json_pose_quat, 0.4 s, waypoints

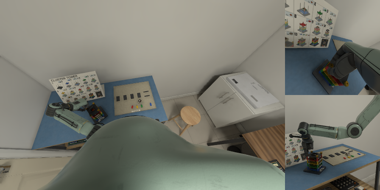R 545 415 157, 0 0 -100, 76 -65 -1, 8, tips 20 37 148, 21 73 149, 8 54 76, -13 52 68. Base. Camera 98 -13 941, 52 -11 -85, -20 -98 0
{"arm": {"position": [0.545, 0.415, 0.157], "rotation": [0.003, -0.909, -0.418, 0.000], "gripper": 0.008, "thumb": [0.020, 0.037, 0.148], "index": [0.021, 0.073, 0.149], "middle": [0.008, 0.054, 0.076], "ring": [-0.013, 0.052, 0.068]}, "base": [0.000, 0.000, 0.000]}

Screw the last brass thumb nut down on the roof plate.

{"arm": {"position": [0.545, 0.415, 0.158], "rotation": [0.003, -0.740, -0.672, -0.003], "gripper": 0.007, "thumb": [0.020, 0.038, 0.148], "middle": [0.008, 0.053, 0.083], "ring": [-0.013, 0.050, 0.074]}, "base": [0.000, 0.000, 0.001]}
